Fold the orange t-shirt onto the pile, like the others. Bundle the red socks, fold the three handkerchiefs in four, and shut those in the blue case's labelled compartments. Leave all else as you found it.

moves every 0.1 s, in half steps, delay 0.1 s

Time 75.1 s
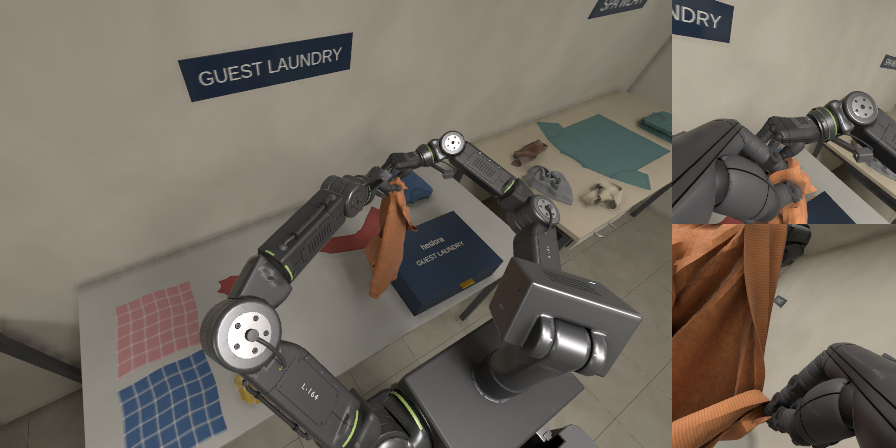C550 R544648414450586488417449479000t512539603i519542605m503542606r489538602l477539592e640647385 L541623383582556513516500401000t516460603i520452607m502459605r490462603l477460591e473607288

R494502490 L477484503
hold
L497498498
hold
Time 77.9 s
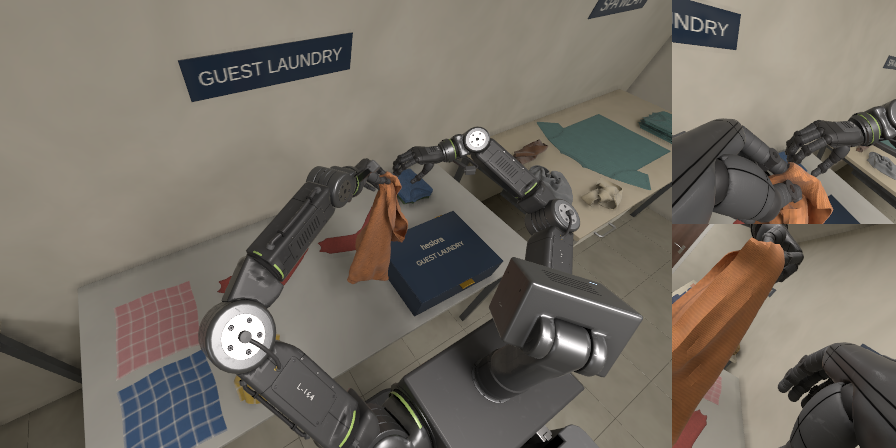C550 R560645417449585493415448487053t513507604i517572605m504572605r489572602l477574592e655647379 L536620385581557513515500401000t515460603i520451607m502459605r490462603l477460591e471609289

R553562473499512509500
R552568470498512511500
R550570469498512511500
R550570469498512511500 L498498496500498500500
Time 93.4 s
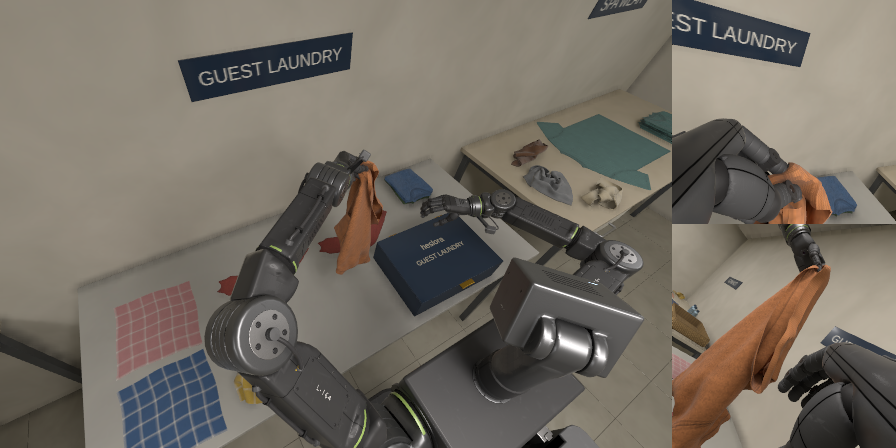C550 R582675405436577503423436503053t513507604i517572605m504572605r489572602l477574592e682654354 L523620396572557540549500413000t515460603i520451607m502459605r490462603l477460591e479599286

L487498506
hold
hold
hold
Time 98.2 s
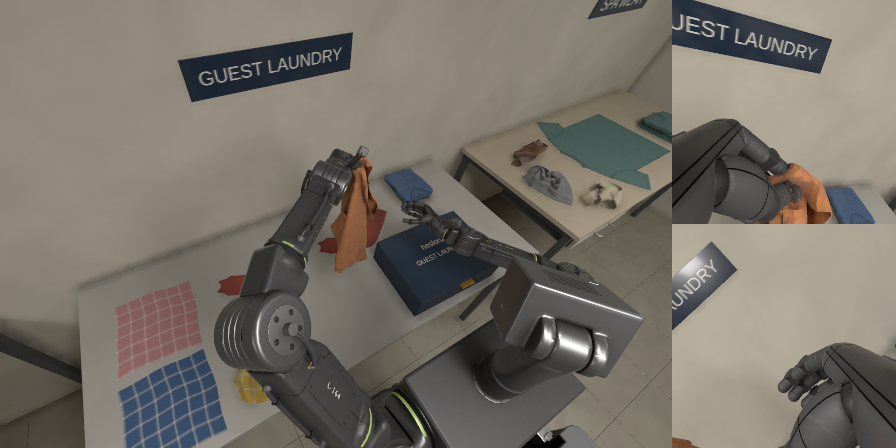C550 R565680415401509508508500600053t513507604i517572605m504572605r489572602l477574592e674683356 L520620398568557546556500417000t515460603i520452607m502459605r490462603l477460591e483596286

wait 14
R490500494501502503500
R477502491500502504500
R460502486500504507500e455568502
R447502483500506507500
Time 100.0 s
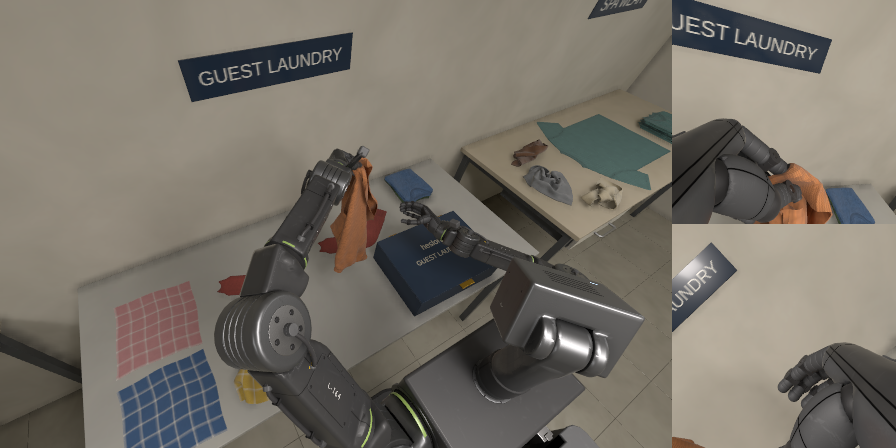C550 R563680415401507509509500600053t513507604i517572605m504572605r489572602l477574592e672685356 L520620398568557546556500417000t515460603i520452607m502459605r490462603l477460591e483596286

R440504479502508508500
R439504478501508510500
R447504481
R460502486500504507500
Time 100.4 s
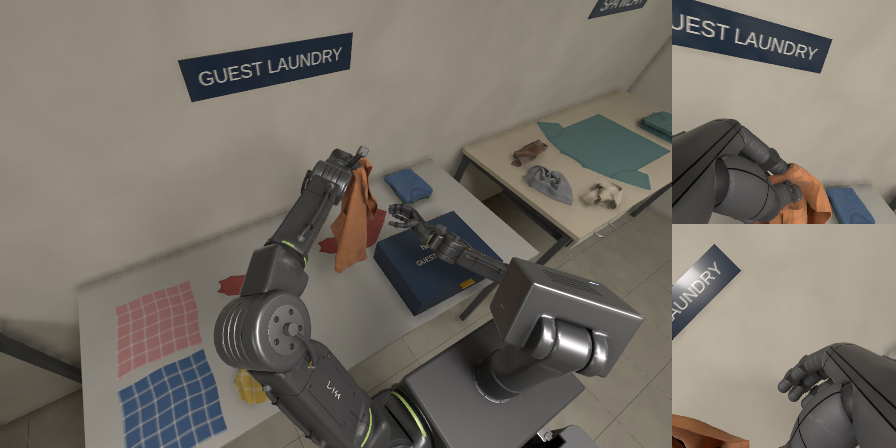C550 R552681412401501514514500599053t513507604i517572605m504572605r489572602l477574592e658702356 L520620398568557546556500417000t515460603i520452607m502459605r490462603l477460591e483596286

R478500490
hold
hold
R499498497
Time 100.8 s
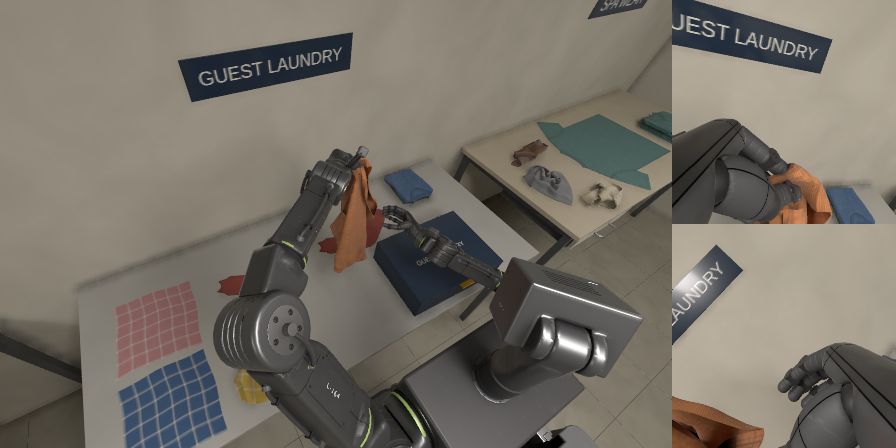C550 R549681411401500515515500599053t513507604i517572605m504572605r489572602l477574592e655706356 L520620398568557546556500417000t515460603i520452607m502459605r490462603l477460591e483596285

hold
hold
R490498497t500503500i500497500m499497500r500497500l500499500
R480500498500502500500t500505500i500495500m499495500r500495500l500496500
R469500498t500505500i500495500
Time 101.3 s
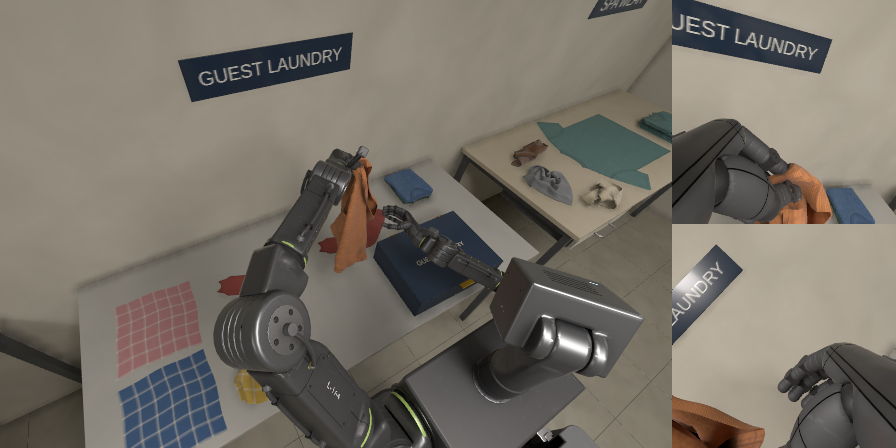C550 R549681411401500515515500599052t513507604i517571605m504572605r489572602l477574592e654706356 L520620398568557546556500417000t515460603i520452607m502459605r490462603l477460591e483596286

R459500499500504500500t500505500i500495500m500495500r500495500l500497500e453516514
R452500500t500512499i500494500l500496500
R450500499500504500500t500501500i500498500l500499500
R457498498t500510498i500494499m500496499r500495500l500494500
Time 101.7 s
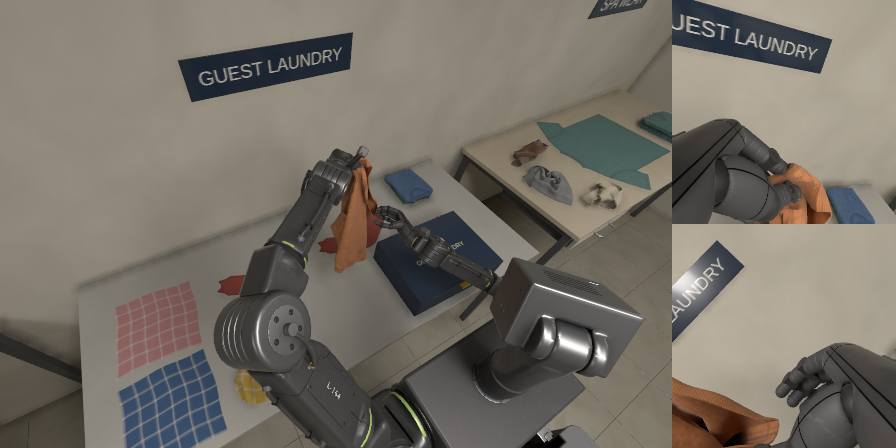C550 R542682412401500517517501599039t513514604i517565605m503566605r490566602l477569592e647709358 L520620398568557546556500417000t515460603i520452607m502459605r490462603l477460591e483596286

R469500498t500496500i500501500m501500500r500500499l500499500
R483498497i500502500r500501500 L500498496
R493500496500502500500m500502501
R499498497
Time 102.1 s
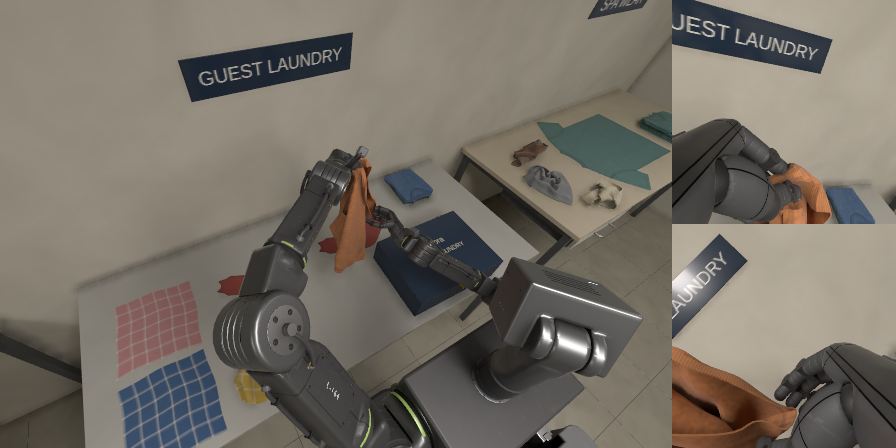C550 R536682412402500518518501598037t513515604i517564605m504565605r490565602l477567592e640711359 L519620398568557546556500417000t515460603i520452607m502459605r490462603l477460591e483596285

hold
hold
hold
hold
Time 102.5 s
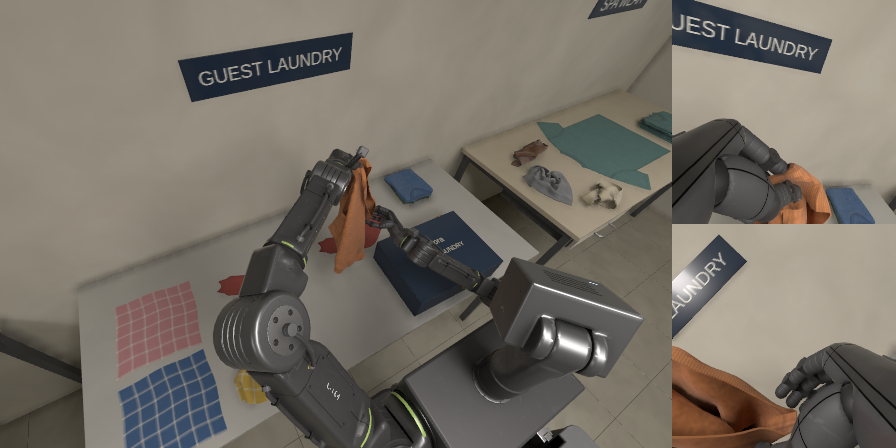C550 R536682412402500519519501598039t513514604i517565605m503565606r489566602l477567592e639711359 L519620398568557546556500417000t515460603i520452607m502459605r490462603l477460591e483596285

R502498497
hold
R503500499
R501500498
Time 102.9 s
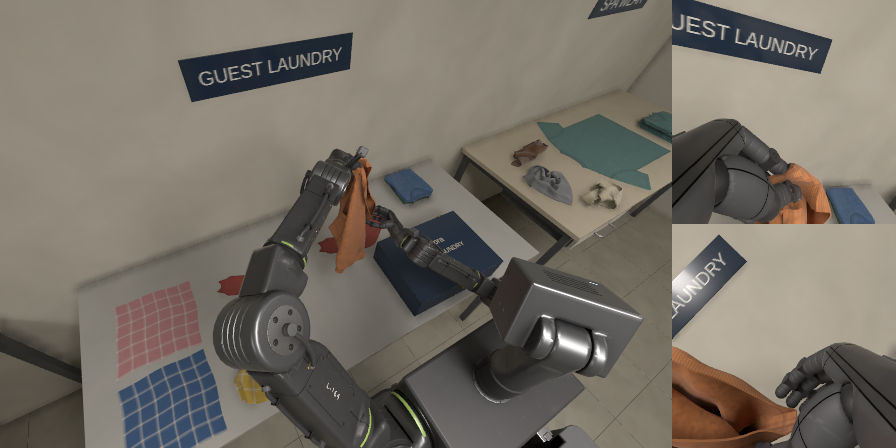C550 R536682412402500519519501598039t513514604i517565605m503565606r489566602l477567592e639711359 L519620398568557546556500417000t515460603i520452607m502459605r490462603l477460591e483596285

hold
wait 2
Rt500505500i500496500m500494499r500495500l500497500
hold
Ri500496500r500495500
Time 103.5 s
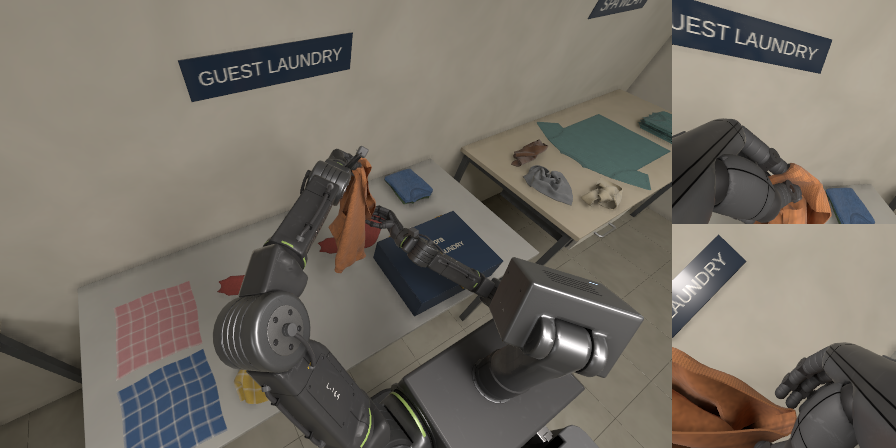C550 R536682412402500519519501598035t513515604i517563605m503563605r490564602l477565592e639711359 L519620398568557546556500417000t515460603i520452607m502459605r490462603l477460591e483596285

Rt500503500i500496500m500495500r500494500l500497500
Rt500503500i500496500r500495500l500497500
Rt500503500i500496500m500496500r500494500l500497500
Rt500503500i500496500m500496500r500494500l500496500
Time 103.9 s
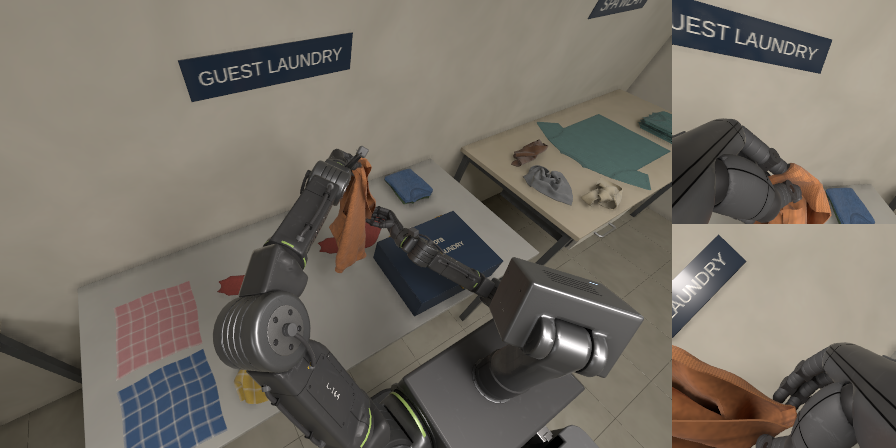C550 R536682412402500519519501598025t513520604i517558605m503557605r490556602l477561592e639711359 L519620398568557546556500417000t515460603i520452607m502459605r490462603l477460591e483596285

Rt500503500i500496500m500496500r500494500l500496500
Rt500503500i500496500m500496500r500494500l500495500
Rt500503500i500496500m500496500r500494500l500495500
Rt500504500i500496500m500496500r500494500l500494500
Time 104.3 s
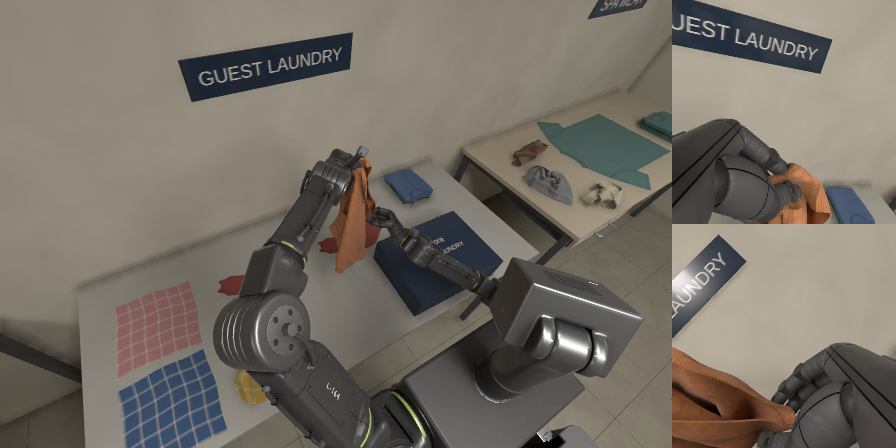C550 R536682412402500519519501598018t513523604i517554605m503552605r489550602l477557592e639711359 L519620398568557546556500417000t515460603i520452607m502459605r490462603l477460591e483596285

Ri500496500m500496500r500494500l500494500
Rt500504500i500496500m500496500r500494500l500494500
Rt500504500i500496500m500495500r500494500l500494500
Rt500504500i500495500m500495500r500494499l500494500
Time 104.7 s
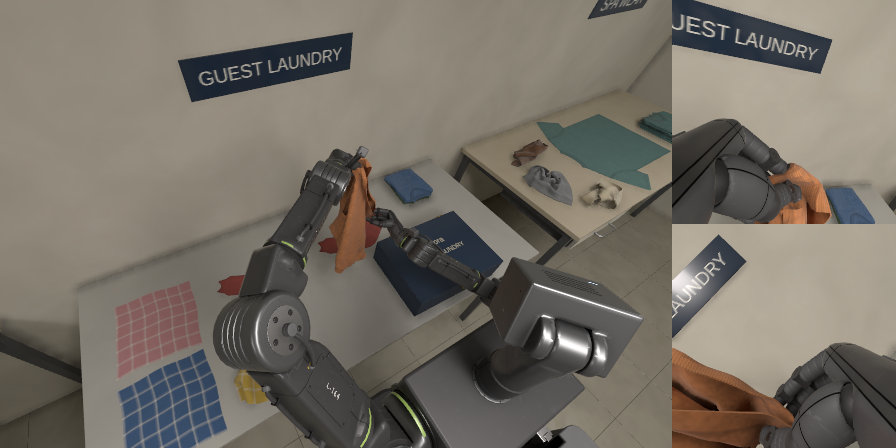C550 R536682412402500519519501598009t513527604i517549605m503548605r489543603l477550592e639711359 L519620398568557546556500417000t515460603i520452607m502459605r490462603l477460591e483596285

Rt500504500i500495500m500495500l500494499
Rt499504500i500495500m500495500l500493499
Rt499504500i500495499m500495500
Rt500505500i500494499m500495500
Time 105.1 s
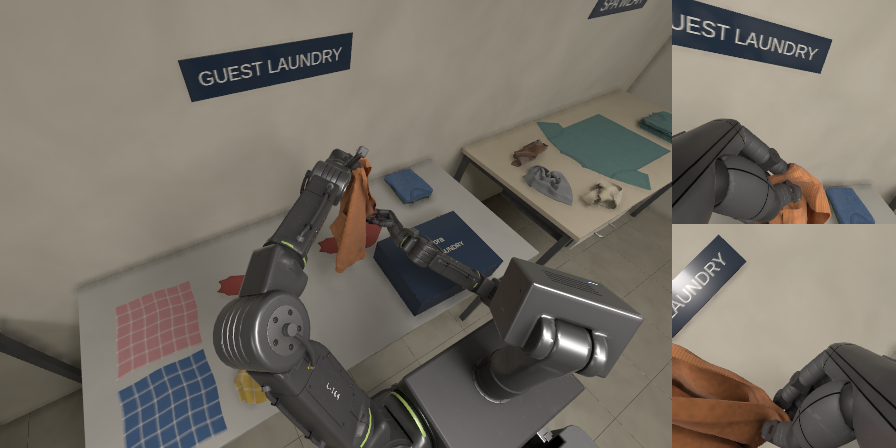C550 R536682412402500519519501598000t513530605i517544606m503542606r489538602l476541591e639711359 L519620398568557546556500417000t515460603i520452607m502459605r490462603l477460591e483596285

Rt500506500
Rt500503500
Rt501520493i499490496m501492496
Rt504537481i498481491m502488493
Rt508548466i497473484m503483489
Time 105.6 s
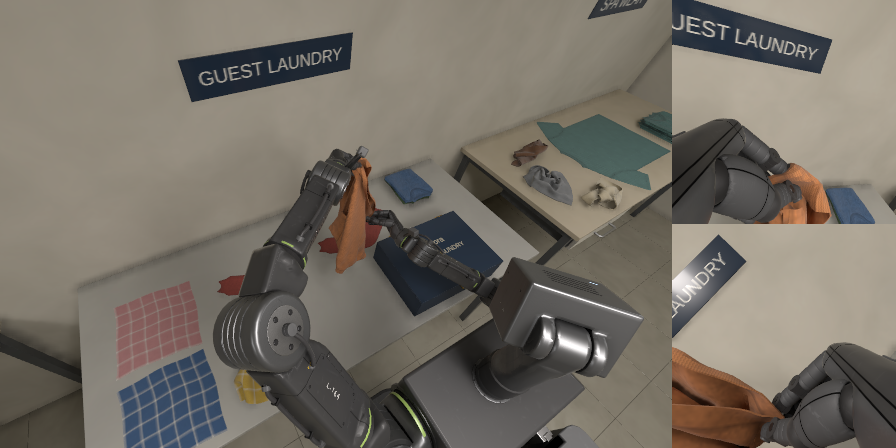C550 R536682412402500519519501598000t513530606i518542606m503541607r489538602l476540591e639711359 L519620398568557546556500417000t515460603i520452607m502459605r490462603l477460591e483596285

Rm503485490
Rm503486491
hold
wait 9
R500492500503496495500 L502500492
